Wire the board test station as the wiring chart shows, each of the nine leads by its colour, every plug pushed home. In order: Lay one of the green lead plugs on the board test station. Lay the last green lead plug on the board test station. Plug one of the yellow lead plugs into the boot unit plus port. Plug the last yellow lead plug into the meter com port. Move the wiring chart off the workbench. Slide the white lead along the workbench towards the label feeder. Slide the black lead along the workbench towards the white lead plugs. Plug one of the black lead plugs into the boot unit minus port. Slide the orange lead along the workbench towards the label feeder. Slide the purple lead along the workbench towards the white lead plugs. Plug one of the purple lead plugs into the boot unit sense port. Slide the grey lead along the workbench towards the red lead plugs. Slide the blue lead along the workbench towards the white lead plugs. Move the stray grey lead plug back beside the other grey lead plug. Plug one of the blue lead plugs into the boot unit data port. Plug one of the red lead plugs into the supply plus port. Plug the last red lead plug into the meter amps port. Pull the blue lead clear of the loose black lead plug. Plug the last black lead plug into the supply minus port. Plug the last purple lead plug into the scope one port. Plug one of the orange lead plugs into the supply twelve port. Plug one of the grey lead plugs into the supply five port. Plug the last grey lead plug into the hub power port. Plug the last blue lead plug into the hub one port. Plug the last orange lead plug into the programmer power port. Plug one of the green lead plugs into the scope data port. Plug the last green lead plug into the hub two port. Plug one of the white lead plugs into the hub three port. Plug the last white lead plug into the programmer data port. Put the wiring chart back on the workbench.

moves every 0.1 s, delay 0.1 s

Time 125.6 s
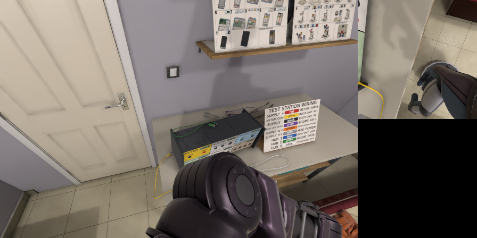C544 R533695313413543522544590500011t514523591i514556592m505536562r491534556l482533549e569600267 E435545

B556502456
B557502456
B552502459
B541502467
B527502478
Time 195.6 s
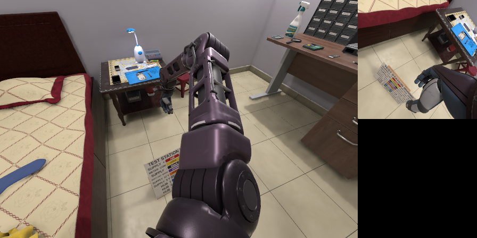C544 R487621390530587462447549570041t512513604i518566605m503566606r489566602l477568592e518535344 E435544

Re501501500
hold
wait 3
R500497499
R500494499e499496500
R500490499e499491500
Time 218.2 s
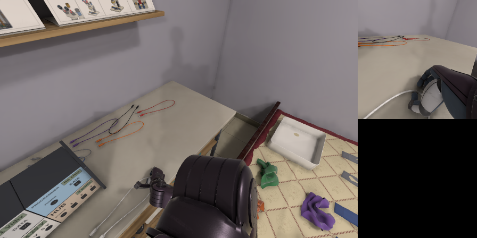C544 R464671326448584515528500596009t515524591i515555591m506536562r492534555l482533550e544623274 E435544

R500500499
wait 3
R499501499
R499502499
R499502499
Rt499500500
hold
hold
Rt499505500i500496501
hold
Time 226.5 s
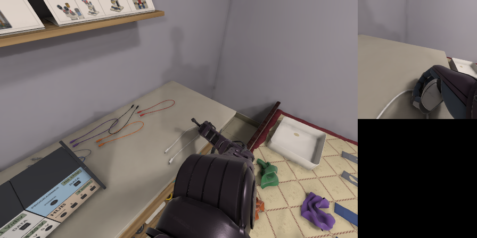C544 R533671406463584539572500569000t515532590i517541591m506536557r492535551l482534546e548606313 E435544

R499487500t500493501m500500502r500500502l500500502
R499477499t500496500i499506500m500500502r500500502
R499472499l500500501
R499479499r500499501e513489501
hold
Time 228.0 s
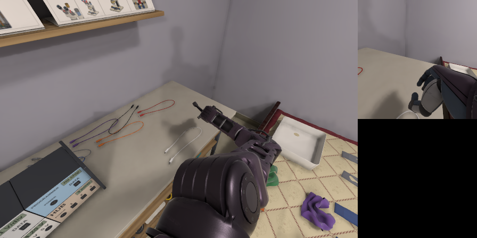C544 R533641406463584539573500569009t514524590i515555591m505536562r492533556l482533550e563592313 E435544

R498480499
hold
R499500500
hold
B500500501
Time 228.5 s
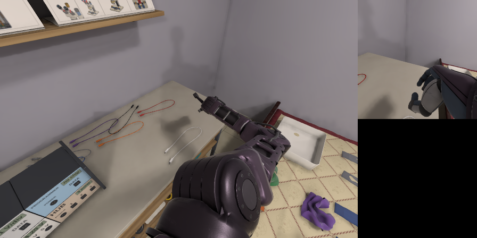C544 R533631406463584539572500569009t514524590i515555591m505536562r492533556l482533550e565588313 E435544

B501500507
B502500518
B504500531
B506500543
B507500554
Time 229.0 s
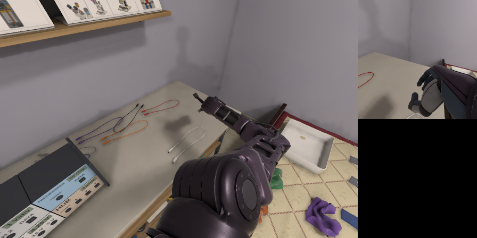C544 R532631406462584539572500569009t514524590i515555591m505536562r492533556l482533550e565588313 E435544

B508501563
B509501569
B509501575
B509500578
B510500580
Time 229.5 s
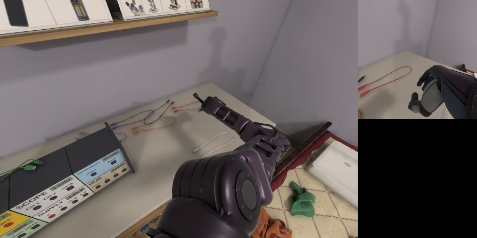C544 R533631406463584539572500569009t514524590i515555591m505536562r492533556l482533550e565588313 E435544

B510501578
B510501576
B509501570
B508500563
B507500554
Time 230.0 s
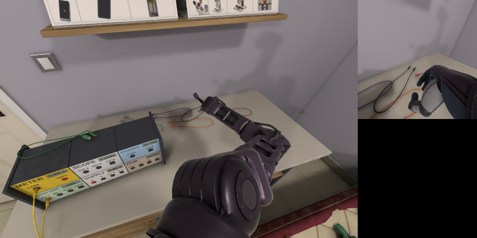C544 R533631406463584539573500569009t514524590i515555591m505536562r492533556l482533550e566588313 E435544

B505500543
B504500532
B503500520
hold
hold
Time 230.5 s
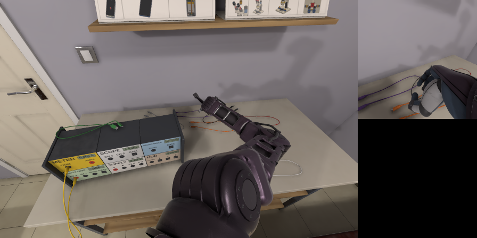C544 R533631406463584539573500569009t514524590i515555591m505536562r492533556l482533550e566588313 E435544

R500499499
hold
hold
hold
R499500499
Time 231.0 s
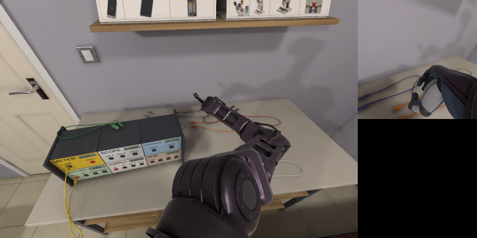C544 R533631406463584539572500569009t514524590i515555591m505536562r492533556l482533550e565588313 E435544

R499504499e499504501
R499511499e499511501
R499519500e499519501
R499525500e499524501
R499528499e498527501
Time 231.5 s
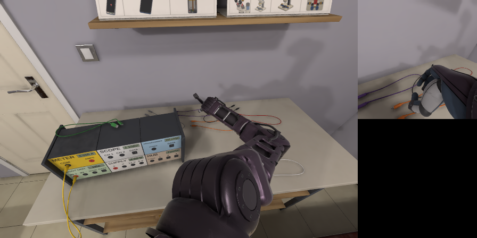C544 R533632406463584539572500569009t514524590i515555591m505536562r492533556l482533550e565589313 E435544

R499526499e499525500
R499524499e499524501
R499522499e499523501
R499521499e499522501
R499520499e500521501
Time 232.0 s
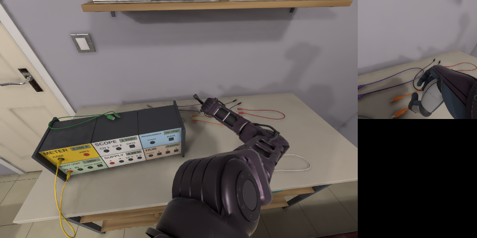C544 R533633406463584539572500569009t514524590i515555591m505536562r492533556l482533550e565588313 E435544

R499522499e499522501
R499521500e499521501
R499519500e499520501
R499515499e501518501
R499509499e502513501
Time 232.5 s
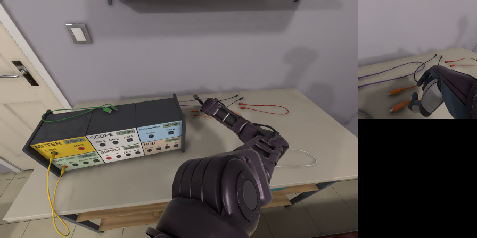C544 R533633406463584539572500569009t514524590i515555591m505536562r492533556l482533550e565589313 E435544

hold
hold
hold
hold
hold
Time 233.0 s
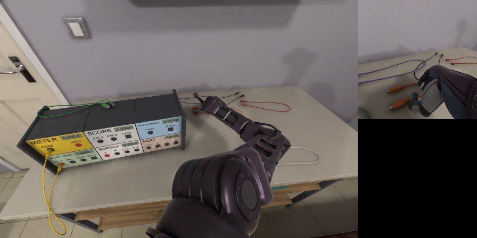C544 R533631406463584539572500569009t514524590i515555591m505536562r492533556l482533550e566587313 E435544

R508492506497512498500
R518484513495523496500
R523482519493531495500
R522489518492532495500e474477537
R515506513493527496500e475473535
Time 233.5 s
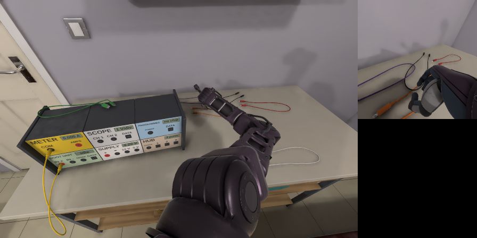C544 R540626411478588542590501544009t514524590i515555591m505536562r492533556l482533550e561586320 E435544

R509520506495519497500e478477528
R505518501497510498500e486488515
R502507499499504499500
hold
hold
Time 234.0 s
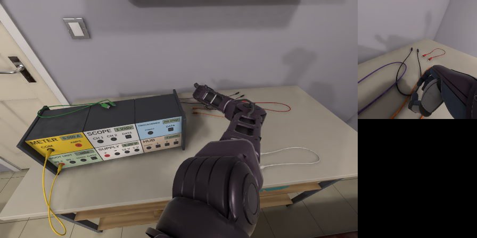C544 R544632414491591540597500522009t514524590i515555591m505536562r492533556l482533550e553577330 E435544

hold
R495506509500502500500
R492511518500504500500
R492513519500504500500
R494513511500503500500
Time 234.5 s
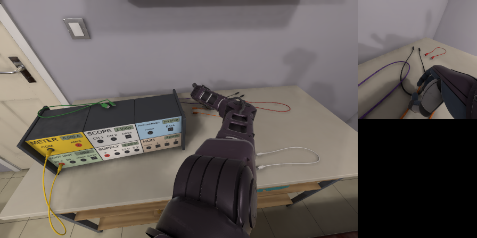C544 R542636419492591540598500518009t515524590i515555591m505536562r492533556l482533550e544578335 E435544

R497514503
R499512500
R500507499
hold
hold
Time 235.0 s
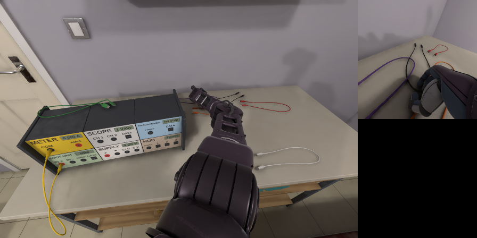C544 R542641421493592540598500517009t515524590i515555591m505536562r492533556l482533550e539582336 E435544

hold
hold
R499499498t500499500
hold
hold
R500499498
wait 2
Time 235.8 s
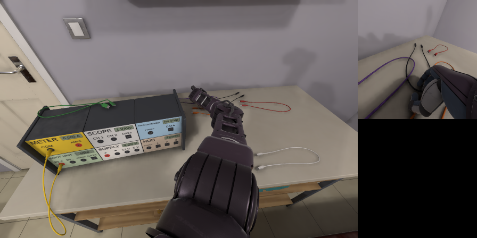C544 R542641420493592540598500517009t515524590i515555591m505536562r492533556l482533550e539582335 E435544

hold
Rt500505500i501495500
hold
R500500498
Ri500495500
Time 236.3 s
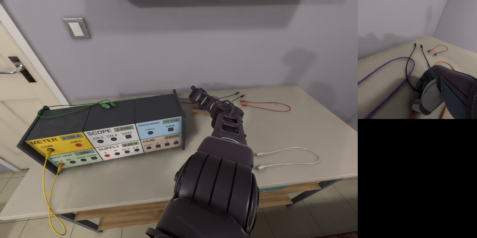C544 R542641420493591540598500517004t515527590i515551592m505536562r492533556l482533550e539582335 E435544

Ri500495500
Rt500497500i500495500
Rt500496500i501495500
Rt500501500i500499500
Ri500499499m500500498r500501498l501500498
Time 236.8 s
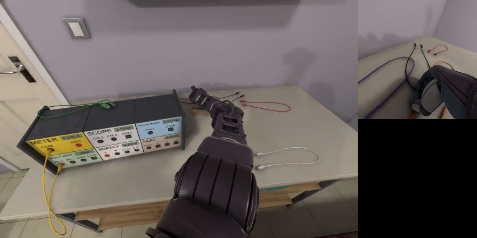C544 R542641420493591540598500517002t515526590i516544592m505536562r492533556l482533550e539582335 E435544

Rt500504500r500500497
Rt500503499i500499499m500500497
Rm500500497r500500498l500500498
Ri500498500r500501498
R499499499t500502500
Rm500500499l500501499
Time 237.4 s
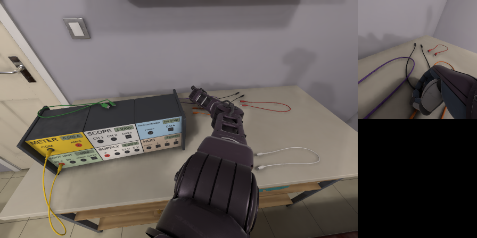C544 R542641420493592540598500517000t515530590i516544591m505536558r492534552l482533547e539582335 E435544

hold
R500496498t500503499i500498499
R500491496
R500488491500499500500
R499489482500497500500
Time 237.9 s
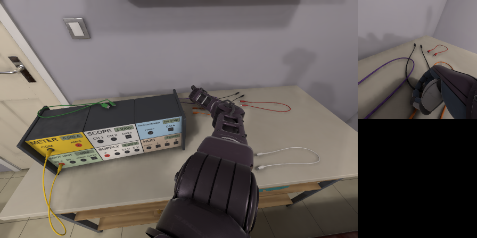C544 R542640420493592540598500517000t515531590i516543591m505536558r492535551l482534546e541581335 E435544

R498493473500496500500e532486488
R498496466500495500500e534491483
R500499462500494500500e534499478
R503500460500494500500e534504473
R505500459500493500500t500503499i500497499r500500499
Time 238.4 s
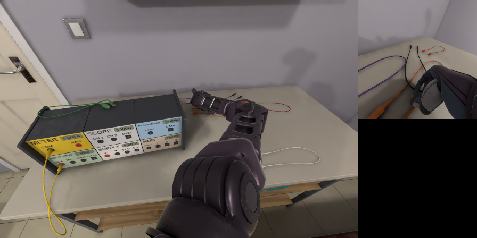C544 R541637407490591539597500524000t515531590i516543591m505536558r492535551l482534546e556576328 E435544

R505500459500493500500m500501499l500500499
R506500458500492500500
R506500459500492500500t500504498i501497498m500500499
R506500459500492500500m500500499r500501499e523509462
R505500460499493500500e519516457
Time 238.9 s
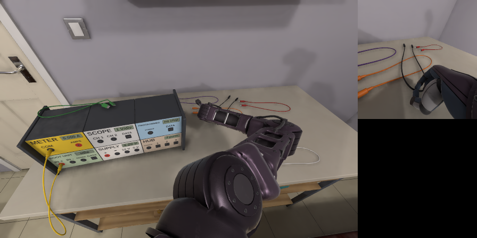C544 R544637385485591538593500538000t515531590i516543591m505537556r492535550l482534545e573580309 E435544

R505501460499493500500e515521453
R505501460500492500500e512521450
R506501459500492500500e509520447
R506500460500493500500e506518446
R506500460500493500500e501517445
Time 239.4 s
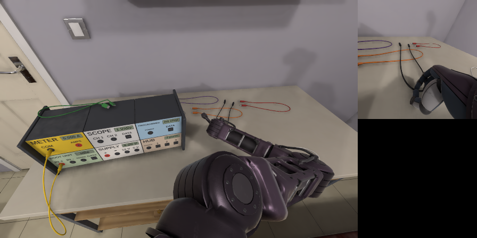C544 R547637366480591535587500549000t515531590i517543591m505537556r492535550l482534545e579589284 E435544

R505500459500493500500e498515443
R505500461500493500500e495512445
R505501462500494500500e496503449
R506501465500495500500
R505500469500496500500
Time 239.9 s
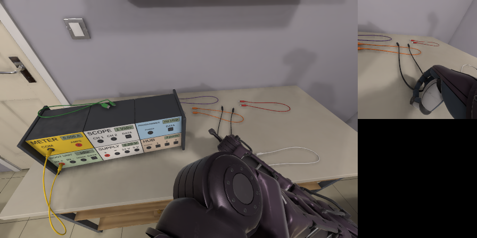C544 R550637348477591533582500558000t515531590i517543591m505537556r492535550l482534545e578594262 E435545

R503500477500497500500
R500500488
R499500496
hold
hold
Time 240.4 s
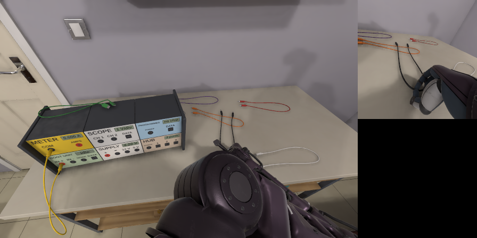C544 R552637339475591532579500561000t515531590i517543591m505537556r492535550l482534545e578590251 E435544

hold
hold
R499500500
hold
hold
R498500500
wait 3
R499498500
R499495500e501494501
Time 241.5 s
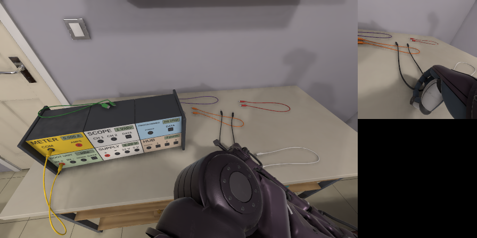C544 R552638339475591532579500561000t515531590i517543591m505537556r492535550l482534545e578590251 E435544

R499489500e501488501
R499483499e501482500
R499478499e501478500
R499473499e502475500
R499472500e502475501
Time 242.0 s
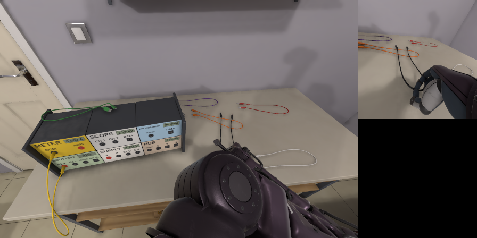C544 R552637339475591532579500561000t515531590i517543591m505537556r492535550l482534545e578590252 E435545

R499475500e501477501
R499477500e500478500
R499477499e500477500
R499478499e500478500
R499478499e500478500
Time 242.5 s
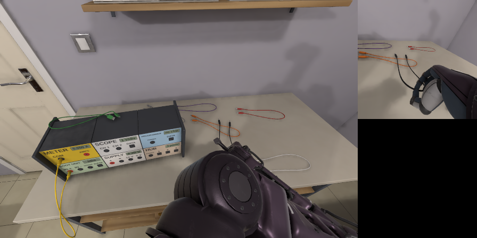C544 R552636339475591532579500561000t515531590i517543591m505537556r492535550l482534545e578588252 E435544

R499479500e500478500
R499477500e500477500
R498477500e500477500
R498476499e500476500
R499475499e500475500
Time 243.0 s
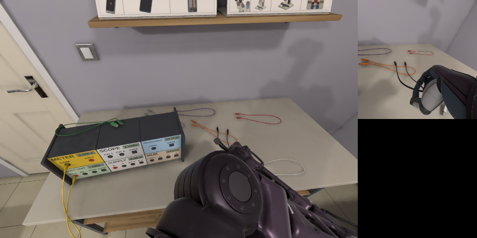C544 R552636339475591532579500561000t515531590i517543591m505537556r492535550l482534545e578588252 E435544

R499475499e500475500
R499475500e500475500
R499475500e500475500
R499475500e500475500
R498478499e499477500
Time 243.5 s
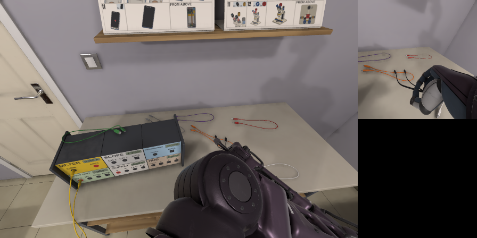C544 R552636339475591532579500561000t515531590i517543591m505537556r492535550l482534545e578589252 E435544

R498484499e499481500
R499490499e499488500
hold
hold
R498499500
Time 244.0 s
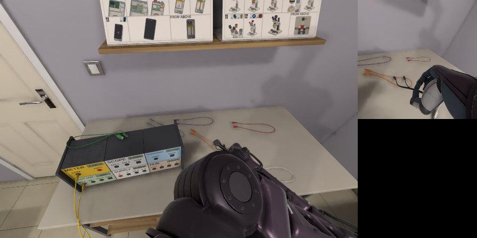C544 R552638339475591532579500561000t515531590i517543591m505537556r492535550l482534545e578590252 E435544

hold
hold
hold
B503503493
B509509479
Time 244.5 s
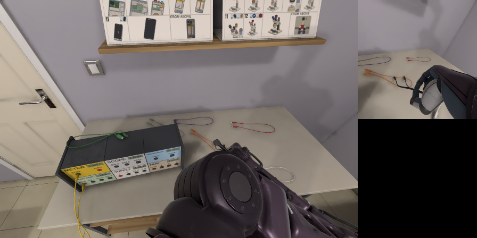C544 R552637339475591532579500561000t515531590i517543591m505537556r492535550l482534545e577590251 E435544

B517516462
B524521448
B528525437
B531527432
B531527433
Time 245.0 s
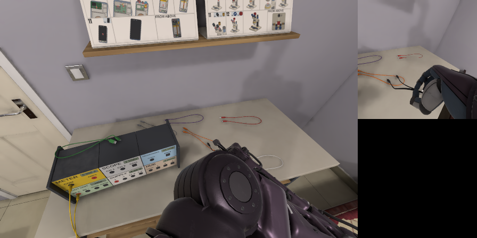C544 R551637339475591532579500561000t515531590i517543591m505537556r492535550l482534545e577590252 E435544

B527524440
B522520449
B516514464
B508507482
hold
